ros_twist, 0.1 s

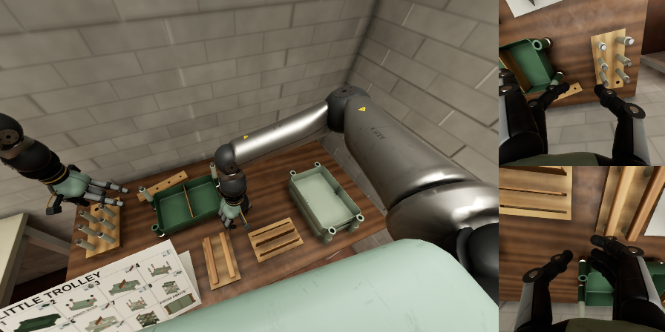R 411 -55 164, 0 1 -100, -26 97 0, 27, tips 0 -23 145, 23 22 147, 0 22 147, -23 21 146. L 549 381 264, 0 -2 -100, 18 98 -2, 38, tips 0 29 145, 23 -100 131, 0 -27 147, -23 -103 129. Base. Camera 128 -19 830, 59 -17 -79, -28 -96 0

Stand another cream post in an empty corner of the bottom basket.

right_twist: {linear: {x: 0.000, y: 0.000, z: 0.000}, angular: {x: 0.00, y: 0.00, z: 0.00}}
right_gripper: {position: 0.027}
right_thumb: {thumb_x: 0.000, thumb_y: 0.000, thumb_z: 0.000}
right_index: {index_x: 0.000, index_y: 0.000, index_z: 0.000}
right_middle: {middle_x: 0.000, middle_y: 0.000, middle_z: 0.000}
right_ring: {ring_x: 0.000, ring_y: 0.000, ring_z: 0.000}
left_twist: {linear: {x: -0.077, y: 0.126, z: -0.167}, angular: {x: 0.10, y: -0.01, z: -0.57}}
left_gripper: {position: 0.038}
left_thumb: {thumb_x: 0.000, thumb_y: 0.000, thumb_z: 0.000}
left_index: {index_x: 0.000, index_y: 0.000, index_z: 0.000}
left_middle: {middle_x: 0.000, middle_y: 0.000, middle_z: 0.000}
left_ring: {ring_x: 0.000, ring_y: 0.000, ring_z: 0.000}
cmd_vel: {linear: {x: 0.000, y: 0.000}, angular: {z: 0.00}}
